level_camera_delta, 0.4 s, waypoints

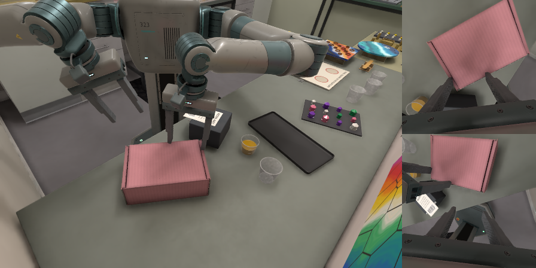R -186 387 494, 29 93 21, -93 33 -18, 70. L -18 460 463, -6 100 1, -98 -6 17, 86. Base. Camera 550, 3 68 73, 100 -5 0

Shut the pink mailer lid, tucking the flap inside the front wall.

R559485571529504468500 L517479484498492497499 B500500500
